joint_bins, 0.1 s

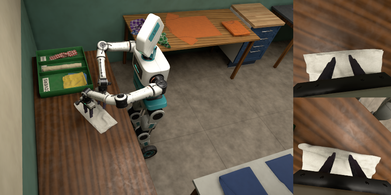R joints 95 8 -115 92 90 -62 56, 436 16 56, 8 5 -100, -47 88 0, 54. L joints 88 12 -108 63 97 -73 -101, 557 81 58, 0 0 -100, 48 -88 1, 54. Torso joints 394. Base. Camera 687 1254 1606, -31 -59 -74, -93 34 12

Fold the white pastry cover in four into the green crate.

127 126 128 126 129 127 130 107 127 128 129 128 128 128 124 108 128 128 128 128
